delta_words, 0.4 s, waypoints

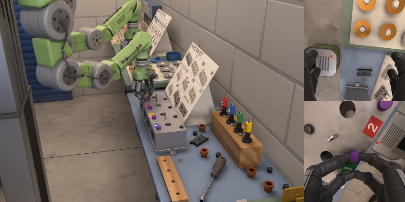R -49 584 1362, 0 100 1, -76 1 -65, 10, tips 18 -13 145, 18 13 145, -18 5 143, -18 -5 143. L -103 484 1686, 0 100 0, 96 0 27, 126, tips 18 74 147, 18 -74 147, -18 -74 147, -18 74 147. Base. Camera 682, -1 41 91, 100 2 0

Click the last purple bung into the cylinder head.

R down 3 near 1 tipleft 1 close 10t500503499i500494499m500496498r500504498 L right 1 cw 1 B500500500
